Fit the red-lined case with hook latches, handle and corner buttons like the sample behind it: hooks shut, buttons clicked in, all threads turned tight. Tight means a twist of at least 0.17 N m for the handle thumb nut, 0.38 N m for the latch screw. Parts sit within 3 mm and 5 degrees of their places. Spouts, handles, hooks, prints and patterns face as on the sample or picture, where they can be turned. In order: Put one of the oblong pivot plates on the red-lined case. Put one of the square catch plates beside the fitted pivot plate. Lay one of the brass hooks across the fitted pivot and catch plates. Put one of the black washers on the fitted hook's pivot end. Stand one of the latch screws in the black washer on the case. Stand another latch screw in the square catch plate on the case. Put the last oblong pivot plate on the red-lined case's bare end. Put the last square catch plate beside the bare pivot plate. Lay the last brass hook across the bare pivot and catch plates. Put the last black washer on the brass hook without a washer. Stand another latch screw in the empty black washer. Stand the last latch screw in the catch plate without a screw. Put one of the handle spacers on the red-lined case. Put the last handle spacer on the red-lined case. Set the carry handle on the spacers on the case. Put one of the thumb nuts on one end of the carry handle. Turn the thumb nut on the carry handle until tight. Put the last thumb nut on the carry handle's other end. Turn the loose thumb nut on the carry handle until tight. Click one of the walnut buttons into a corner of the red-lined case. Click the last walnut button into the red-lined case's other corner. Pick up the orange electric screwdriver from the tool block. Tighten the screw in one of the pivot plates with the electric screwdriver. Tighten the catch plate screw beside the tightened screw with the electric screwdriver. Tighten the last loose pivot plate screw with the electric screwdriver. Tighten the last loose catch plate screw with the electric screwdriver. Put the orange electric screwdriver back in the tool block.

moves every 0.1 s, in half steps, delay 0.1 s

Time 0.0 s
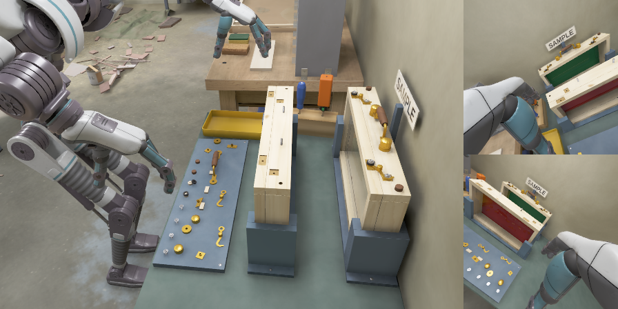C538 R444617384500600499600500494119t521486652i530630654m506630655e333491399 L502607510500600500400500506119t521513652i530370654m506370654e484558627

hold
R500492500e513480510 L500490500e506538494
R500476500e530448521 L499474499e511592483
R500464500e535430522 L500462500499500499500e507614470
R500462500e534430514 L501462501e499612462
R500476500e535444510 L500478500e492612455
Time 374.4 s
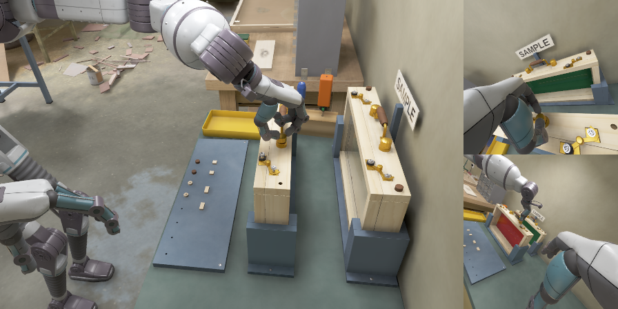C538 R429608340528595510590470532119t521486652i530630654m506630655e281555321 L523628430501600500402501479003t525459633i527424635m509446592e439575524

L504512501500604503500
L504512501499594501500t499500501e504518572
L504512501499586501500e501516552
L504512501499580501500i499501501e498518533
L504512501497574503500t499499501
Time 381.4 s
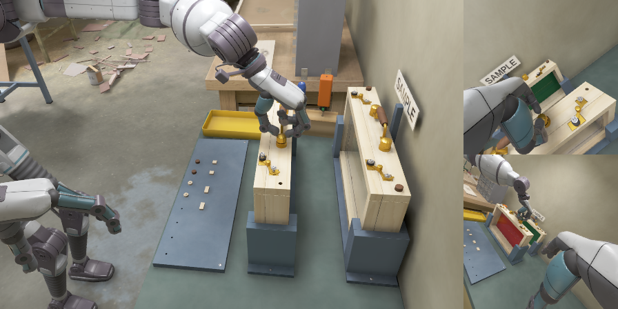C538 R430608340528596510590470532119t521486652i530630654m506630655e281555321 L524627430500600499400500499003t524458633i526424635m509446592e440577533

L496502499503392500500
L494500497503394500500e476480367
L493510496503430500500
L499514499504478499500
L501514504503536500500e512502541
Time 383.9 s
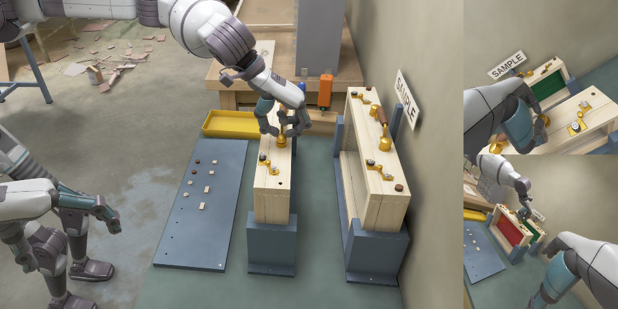C538 R430608340528596510590470532119t521486652i530630654m506630655e281555321 L524627431500600498400500493003t524459634i526424635m509446593e440576530

L493502496503390500500e477490365
L496506496504420499500e477490391
L497514497
L500514503503526500500
L501514504503576503500
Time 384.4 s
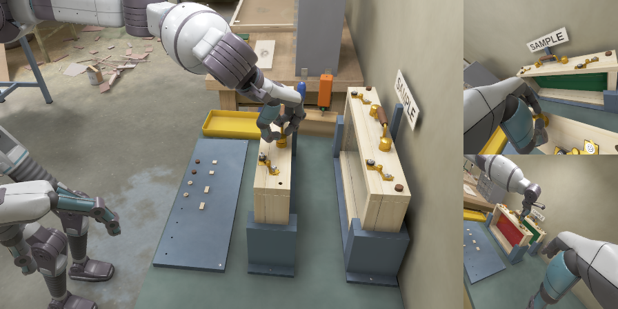C538 R429609339528595511590470532119t521486652i530630654m506630655e281555321 L523628429501600499414500449003t524459633i526424635m509446593e437575514

L504514504503604503500
L504514504500610503500i500501501
L503514503499602501500
L504512501499590501500
L504512501499584501500e501516544
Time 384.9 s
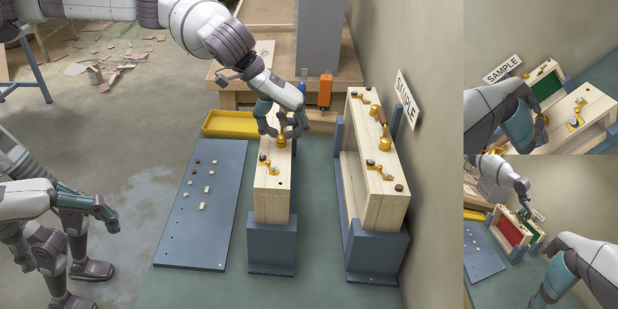C538 R429608340528595510590470532119t521486652i530630654m506630655e281555321 L524628430501600501407500536004t525460633i527425635m509446592e440580537

L504514501499578501500t499498500e501504527
L504514501499574501500e501494510
L506514500500572503500e500498492
L506512500499554501500e500502486
L506512500499526501500e500504492
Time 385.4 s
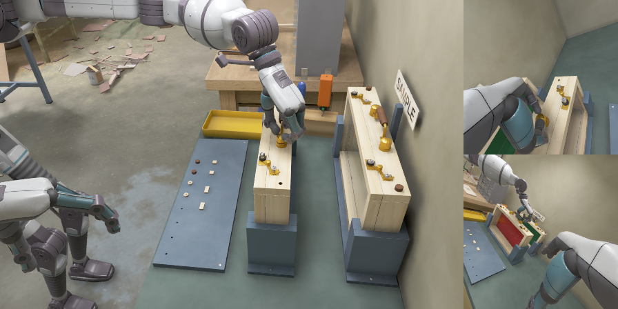C538 R429608340528595510590470532119t521486652i530630654m506630655e281555321 L524628430501600500448500585004t524460633i527425635m509446592e440579539

Lt499497501
Li500500501
hold
L503508500t499497500
L503500500
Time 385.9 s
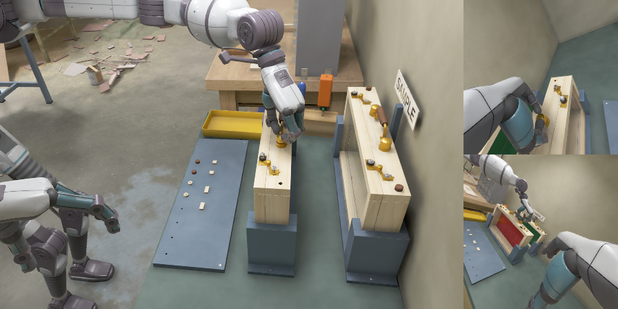C538 R429608340528595510590470532119t521486652i530630654m506630655e281555321 L524628430501600500449500586003t524459634i527425636m509446592e440578539

L503498500500482500500
L503498500500454500500e498506513
L501498501500436500500t500498499e497518506
L499500501500430500500t501500499i500500499
L497500500499426499500t501501500
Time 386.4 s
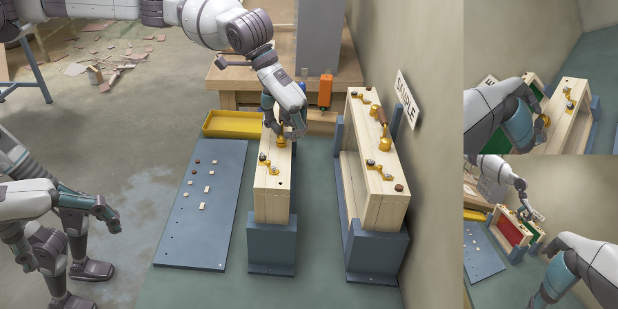C538 R429608340528595510590470532119t521486652i530630654m506630655e281555321 L524627430499600500418499558001t523457633i527425636m509446592e440579540

L497500497500422497500t501502500e500482472
L497502500501412499500
L496500499501402499500
L497500497501394499500e488486394
L496500496503390500500
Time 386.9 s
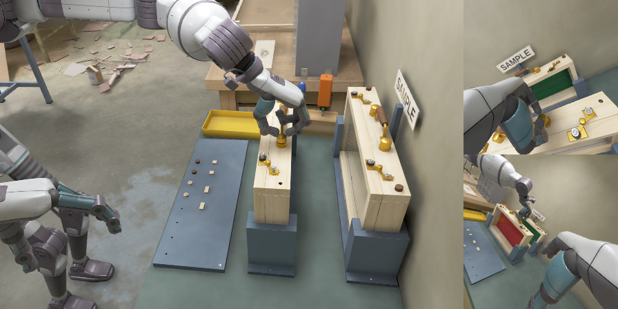C538 R429608340528596510590470532119t521486652i530630654m506630655e281555321 L524627430500600498403500477002t524459633i527425635m509446593e439576525

L494504497503414500500
L494514497503458500500
L500518503504514501500e503502509
L503514503504568501500e516512577
L503514503501600501500i500500501
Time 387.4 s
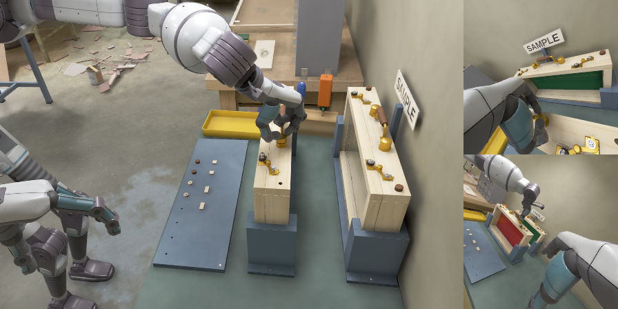C538 R429608340528595510590470532119t521486652i530630654m506630655e281555321 L523628430500600500405500470003t525459633i527425634m509446593e438576518

L503512503500608503500
L503512503500604503500e509518598
L504512501499594501500t499499501i499499502e504516575
L504512501499586501500e500518551
L504512501499580501500t499499501e498520530
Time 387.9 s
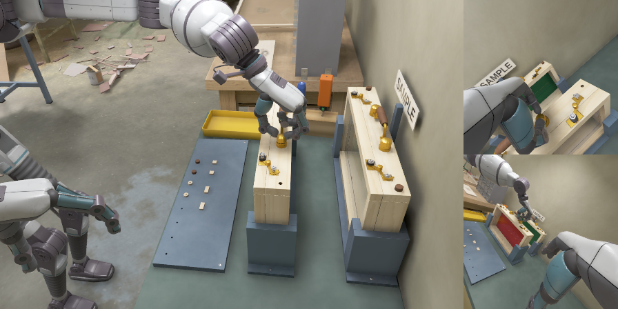C538 R429608340528595510590470532119t521486652i530630654m506630655e281555321 L524628430501600501412500547003t525459633i527425635m509446592e440580539

L506512500499574501500e498520510
L506512500499572501500t499499501e497520491
L506508500499558501500e497514483
L506500500499530501500e499504487
L503496500499496501500t499498500
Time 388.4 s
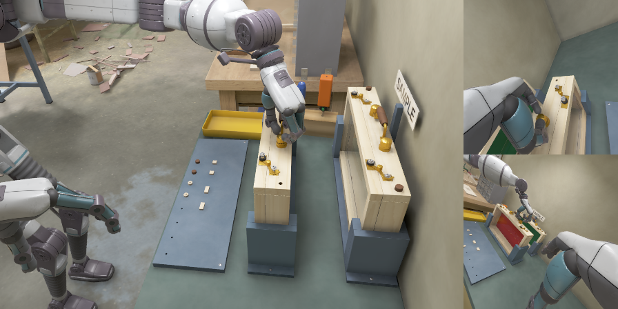C538 R429609340528596510590470532119t521486652i530630654m506630655e281555321 L524628430501600501447500585003t524459634i526424636m509446593e439583538

L501496501499462501500e501502513
L499498501500438500500
L497500500500428500500t500500499i500500499
L497500500499422499500
L497502500500418497500t501501500
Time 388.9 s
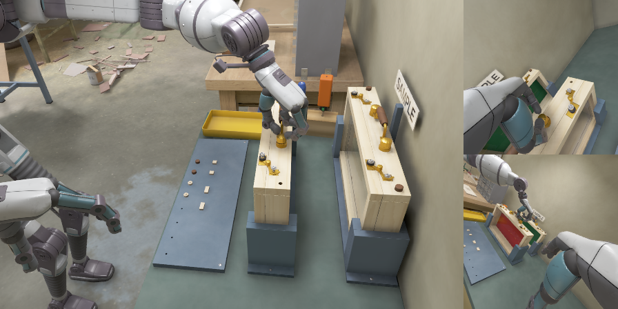C538 R429608340528595510590470532119t521486652i530630654m506630655e281555321 L524627430500600499408500539002t523458633i526424635m509446593e440582539

L497502500501410499500e499482448
L497500497501402499500
L499498499501394499500
L494500497503390500500e479482370
L494504497503414500500e480474385
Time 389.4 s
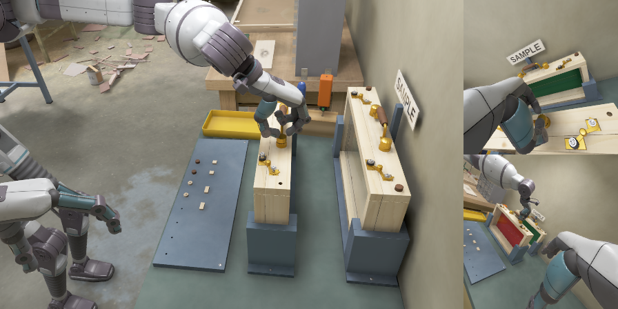C538 R429608340528596510590471532119t521486652i530630654m506630655e281555321 L523627430500600498413499450003t524458633i526424635m509446593e437578518

L496512496504458499500
L500516503506514500500
L503514503503568500500i500501500e519508582
L504514504501600501500e524512616
L504512504500608503500e517514618
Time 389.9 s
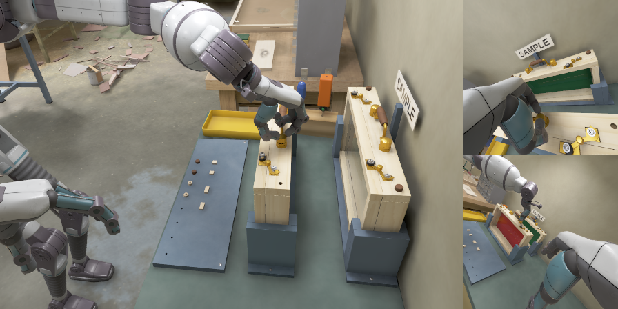C538 R429608340528595510590470532119t521486652i530630654m506630655e281555321 L523628430501600500401501489003t525459633i527424635m509446592e439577524

L504512501500604503500e509516598
L504512501500594503500i500501501e504518572
L504512501499586501500t499499501e501520550
L504512501499580501500e498520530
L503512500499574501500e498520510
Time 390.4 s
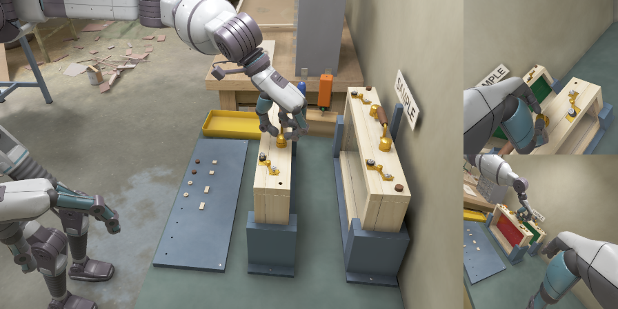C538 R429608340528595510590470532119t521486652i530630654m506630655e281555321 L524628430501600501423500564004t524460633i527425635m509446592e440580540

L506512500499572501500
L506508500499560501500
L506500500499532501500
L503496500499496501500t499498501i500500501
L501496501500460500500t499498500
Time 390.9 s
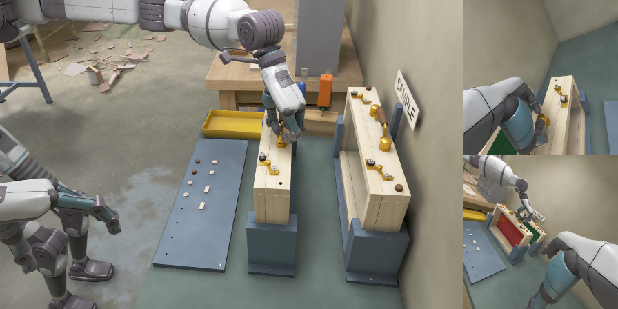C538 R430609340528596510590470532119t521486652i530630654m506630655e281555321 L524628430500600500445500584003t524459634i527425636m509446592e440582538

L499498501500438500500i500500499
L497498500499428499500i500500499
L497500500499422499500t501500499
L499500501501418499500
L499502501501410499500t501501500
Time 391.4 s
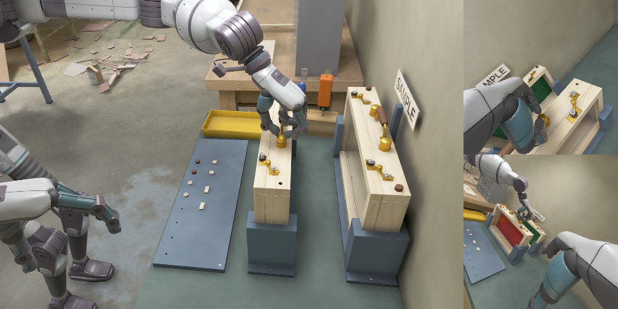C538 R429608340528596510590470532119t521486652i530630654m506630655e281555321 L524627430499600500405500532002t524458633i527425635m509446593e440579538

L497500497501402499500
L497500497501394499500e488488394
L496500496503390500500
L494504497503414500500e477478385
L494512497504458499500
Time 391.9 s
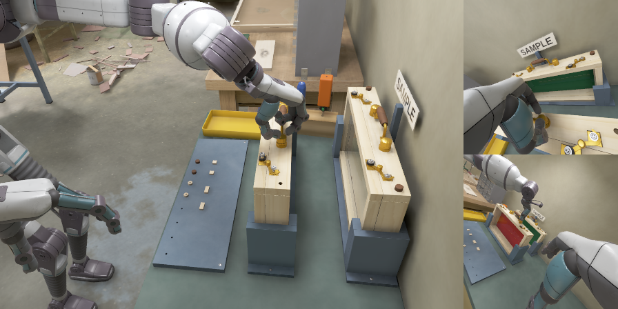C538 R429608340528596510590470532119t521486652i530630654m506630655e281555321 L523628430500600498418499443003t524459633i527425635m509446593e437577512

L500514503504512499500
L501514504501568501500
L504514504501600501500e524510619
L504514504501610501500e519512616
L504512501500604503500t499500501i500500501e509514598
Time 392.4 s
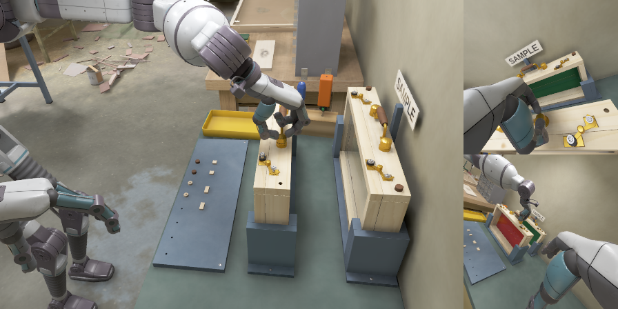C538 R429608340528595510590470532119t521486652i530630654m506630655e281555321 L523628430501600501400501500003t525459633i527425635m509446592e440577530

L504512501500592503500e504518572
L504512501499584501500t499499501e501520550
L504512501499580501500t499499501i500500502e498522530
L506512500497576503500e497522511
L506512500497572503500
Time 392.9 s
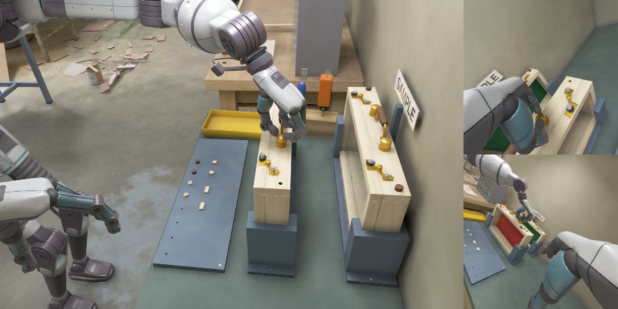C538 R429608340528595510590470532119t521486652i530630654m506630655e281555321 L524628430500600501433500574003t525460633i527426635m509446592e440580540

L506508500499558501500i499499501
L506500500500532500500t499498500
L503496500500496500500i499498501
L501496501499462501500
L499498501500440500500t499498500i500500499
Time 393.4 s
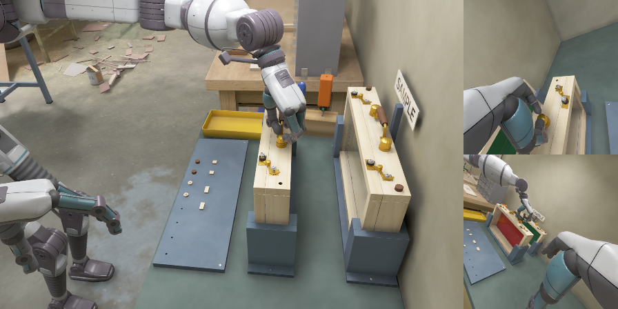C538 R430609340528596510590470532119t521486652i530630654m506630655e281555321 L525628430500600501438499578003t523459634i526424636m509446593e440581540

L499498501499430499500
L497498500499424499500t500500499
L499502501500422500500t501501500
L499502499501416499500
L497502500501404499500t501501500
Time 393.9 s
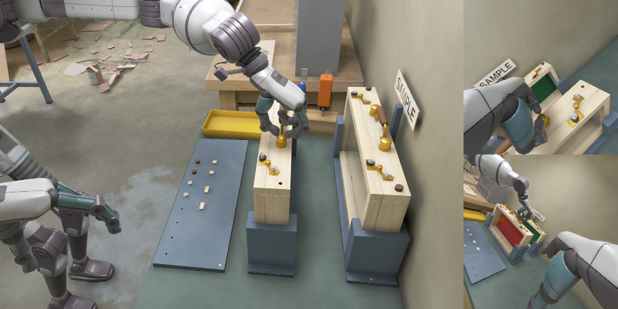C538 R429608340528596510590470532119t521486652i530630654m506630655e281555321 L524628430499600499402500519002t524458633i527425635m509446593e440578536

L496498499501396499500e490486398
L496498496503392500500
L496502496504406499500e476478375
L494516497504448499500
L500514500504500499500
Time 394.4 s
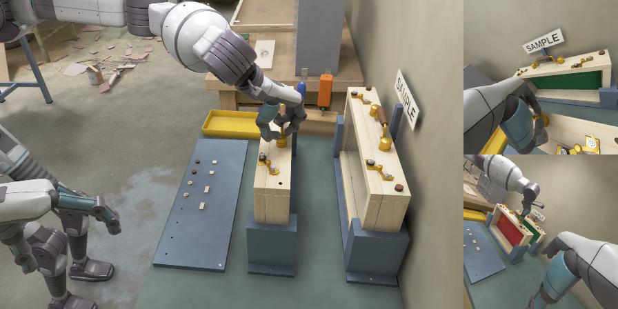C538 R429609340528596510590470532119t521486652i530630654m506630655e281555321 L523628430501600499418500442003t524459633i527424635m509446593e436575511

L501512504503558503500
L504512504503596503500i500501501e522508613
L504512504500608503500e520508620
L503512503500606503500e512514603
L504512501500596503500e504518578
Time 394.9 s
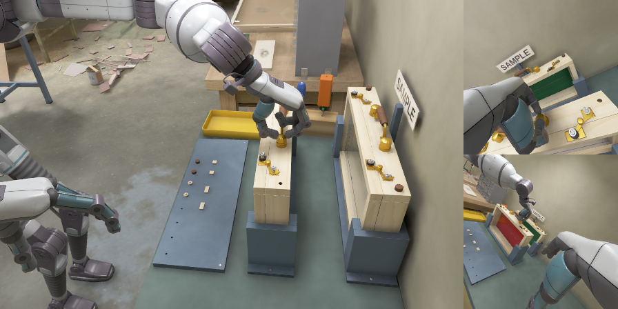C538 R429608340528595510590470532119t521486652i530630654m506630655e281555321 L524628430500600501401500514004t525460633i527425635m509446592e440576533

L504512501499586501500t499498501e500520554
L504512501497580503500e500522534
L504512501497574503500e498522516
L506512500499570501500i500500501e499516499
L506512500499562501500t500498500e497510486
